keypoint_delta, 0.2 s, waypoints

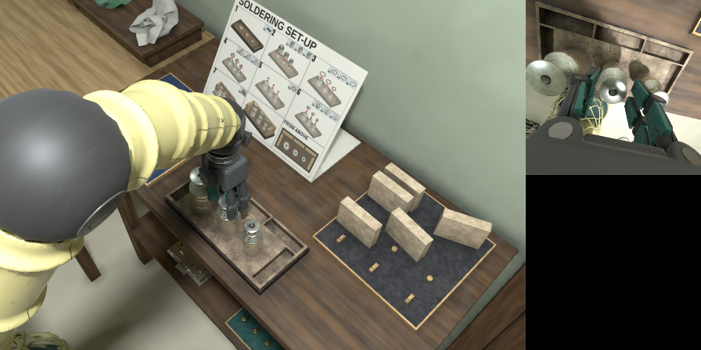R -70 846 584, 0 100 0, 67 0 -75, 51. Camera 977, 0 79 61, 100 0 0

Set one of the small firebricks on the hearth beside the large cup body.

R499496500501501500501501500
